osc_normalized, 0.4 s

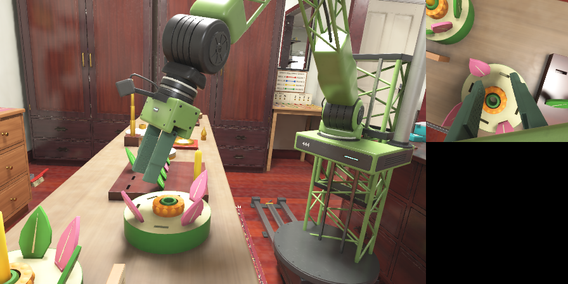R 1018 226 896, 39 1 -92, 2 -100 0, 41. Base. Camera 1169 643 1077, -55 -79 -25, -83 56 7

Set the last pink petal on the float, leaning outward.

[-0.345, -0.493, 0.047, 0.008, 0.054, -0.319, 0.22, 0.000, 0.000, 0.000]
